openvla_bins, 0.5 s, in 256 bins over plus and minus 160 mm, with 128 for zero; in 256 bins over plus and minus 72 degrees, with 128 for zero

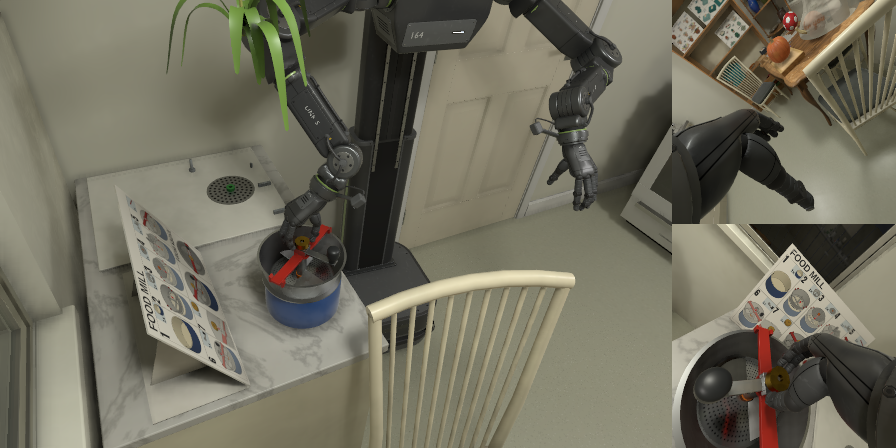R -73 36 1022, -6 75 66, -89 25 -37, 35, tips 12 16 105, 20 63 105, 5 63 106, -9 34 55, -18 33 49. L 530 -71 1108, -6 75 66, -33 -63 70, 81, tips 13 10 103, 18 -89 104, 3 -89 105, -11 -90 102, -24 -88 86. Base. Camera 898, 6 -75 -65

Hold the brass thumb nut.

128 129 128 128 127 127 80 128 133 128 128 124 128 128 123 128 128 128 128 128 128 128 128 128 128 128 128 128 255 128 128 128 128 128 128 128 128 128 128 128 128 128 128 128 128 128 128
